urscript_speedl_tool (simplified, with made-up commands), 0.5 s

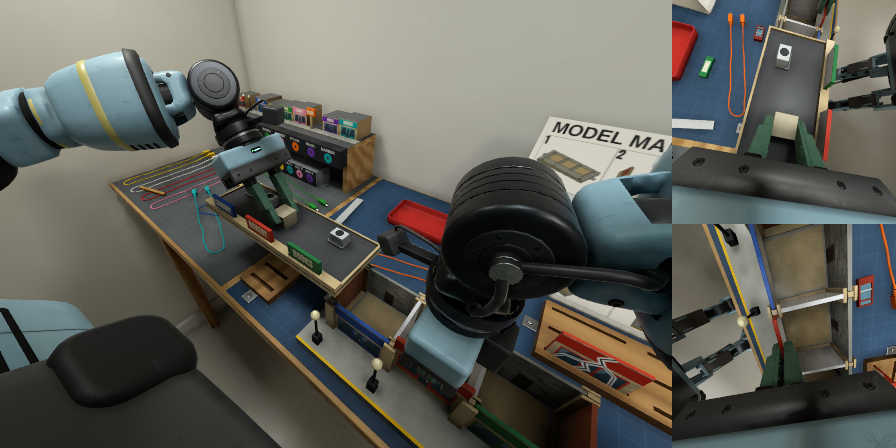R 110 313 130, 0 100 0, 64 0 77, 4. L -92 262 357, 45 82 -36, -63 0 -77, 30. Base. Camera 388, 0 63 78, 100 0 0

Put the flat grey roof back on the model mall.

right: speedl(in_tool([0.000, 0.000, 0.047, 0.00, 0.00, 0.00]), a=5)
right: rq_move(255)
left: speedl(in_tool([0.000, 0.000, 0.000, 0.00, 0.00, 0.00]), a=5)
left: rq_move(255)
set_base([0.000, 0.000, 0.000])
